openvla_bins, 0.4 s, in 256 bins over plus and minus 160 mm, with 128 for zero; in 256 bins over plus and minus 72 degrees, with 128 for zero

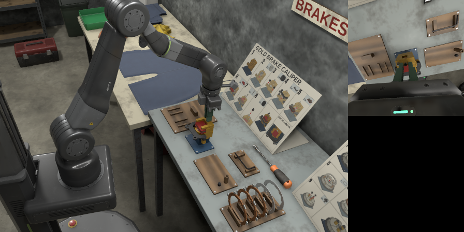R 134 2 1266, -2 75 66, 26 64 -72, 13. Base. Camera 970, 2 -75 -66

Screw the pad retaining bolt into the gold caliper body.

129 132 132 128 127 129 0 128 128 128
